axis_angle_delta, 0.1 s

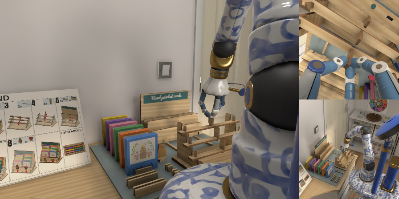R 439 -231 177, 23 -7 -97, 1 100 -7, 3, tips 0 -11 146, 6 6 144, -6 6 144. Base. Camera -114 326 382, 86 -47 -19, -48 -88 -1

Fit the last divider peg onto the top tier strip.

position: 0.0 0.0 -0.4; gripper: 0.0; thumb: 0.0 1.1 -0.6; index: -0.9 -0.8 -0.6; middle: 1.0 -0.8 -0.7
